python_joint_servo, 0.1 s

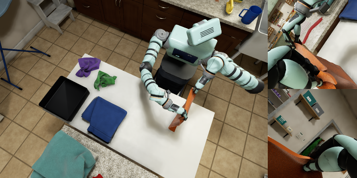R joints 101 19 -28 52 120 -64 -22, 637 135 1161, 14 68 -73, 13 71 69, 0, tips 13 36 105, 18 44 106, 3 42 106. L joints 122 71 -55 119 131 -122 107, 452 135 1163, 10 7 -99, -98 17 -9, 0, tips 11 -29 105, 18 -41 105, 3 -44 105. Torso joints 158. Base. Camera 923 -51 2014, -34 -16 -93, -45 89 1
right.servo_j([1.763, 0.337, -0.487, 0.911, 2.094, -1.112, -0.381])
right.gripper.move(0.000)
right.move_thumb(0.013, 0.036, 0.105)
right.move_index(0.018, 0.044, 0.106)
right.move_middle(0.003, 0.042, 0.106)
left.servo_j([2.138, 1.243, -0.963, 2.081, 2.295, -2.125, 1.874])
left.gripper.move(0.000)
left.move_thumb(0.011, -0.029, 0.105)
left.move_index(0.018, -0.041, 0.105)
left.move_middle(0.003, -0.044, 0.105)
torso.move(0.158)
base.move(0.000, 0.000, 0.000)

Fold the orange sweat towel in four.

right.servo_j([1.673, 0.387, -0.475, 1.001, 2.116, -1.154, -0.383])
right.move_thumb(0.019, 0.080, 0.078)
right.move_index(0.015, 0.017, 0.090)
right.move_middle(0.005, 0.026, 0.096)
left.servo_j([2.126, 1.170, -1.008, 2.126, 2.225, -2.092, 1.959])
left.move_thumb(0.018, -0.068, 0.081)
left.move_index(0.014, -0.014, 0.088)
left.move_middle(0.004, -0.032, 0.098)
